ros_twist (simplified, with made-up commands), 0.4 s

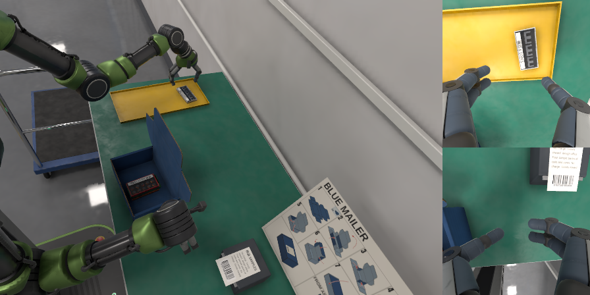R 411 -232 136, 25 -13 -96, 1 -99 13, 36, tips 0 -27 129, 12 26 131, -12 26 131. L 682 423 130, 0 9 -100, 99 -16 -1, 86, tips 0 52 145, 12 -51 146, -12 -51 146. Base. Camera 251 -494 913, 40 50 -76, 88 -45 16

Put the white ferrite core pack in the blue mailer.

right_twist: {linear: {x: 0.000, y: 0.001, z: 0.000}, angular: {x: 0.00, y: 0.00, z: 0.00}}
right_gripper: {position: 0.036}
right_thumb: {thumb_x: 0.000, thumb_y: 0.000, thumb_z: 0.000}
right_index: {index_x: 0.000, index_y: 0.000, index_z: 0.000}
right_middle: {middle_x: 0.000, middle_y: 0.000, middle_z: 0.000}
left_twist: {linear: {x: 0.046, y: 0.032, z: -0.087}, angular: {x: -0.01, y: 0.00, z: 0.26}}
left_gripper: {position: 0.086}
left_thumb: {thumb_x: 0.000, thumb_y: 0.000, thumb_z: 0.000}
left_index: {index_x: 0.000, index_y: 0.000, index_z: 0.000}
left_middle: {middle_x: 0.000, middle_y: 0.000, middle_z: 0.000}
cmd_vel: {linear: {x: 0.000, y: 0.000}, angular: {z: 0.000}}
